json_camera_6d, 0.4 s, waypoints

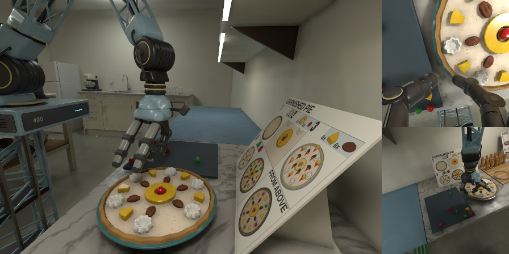R -105 78 527, -3 97 24, -39 21 -89, 24, tips 0 -25 176, 30 124 157, 0 22 179, -30 124 157. Camera 305, 3 -97 -25
{"arm": {"position": [-0.105, 0.078, 0.527], "rotation": [0.919, 0.124, -0.375, -0.393, 0.211, -0.895], "gripper": 0.024, "thumb": [0.000, -0.025, 0.176], "index": [0.030, 0.124, 0.157], "middle": [0.000, 0.022, 0.179], "ring": [-0.030, 0.124, 0.157]}}

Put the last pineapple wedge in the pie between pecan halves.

{"arm": {"position": [-0.167, 0.084, 0.602], "rotation": [0.877, 0.147, -0.457, -0.479, 0.199, -0.855], "gripper": 0.024, "thumb": [0.000, -0.024, 0.176], "index": [0.030, 0.125, 0.157], "middle": [0.000, 0.023, 0.179], "ring": [-0.030, 0.124, 0.157]}}
